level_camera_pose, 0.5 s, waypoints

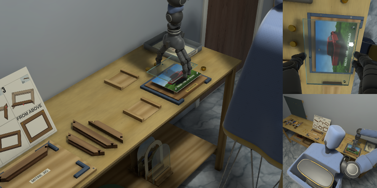R 154 1156 1934, 1 100 -2, 77 -2 -63, 145, tips 0 -85 177, 15 82 178, -15 82 179. Base. Camera 1253, 0 56 83, 100 0 0
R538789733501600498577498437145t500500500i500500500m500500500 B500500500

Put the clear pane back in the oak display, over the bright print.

R544796733502600498577497437130t500516504i500487503m500488503
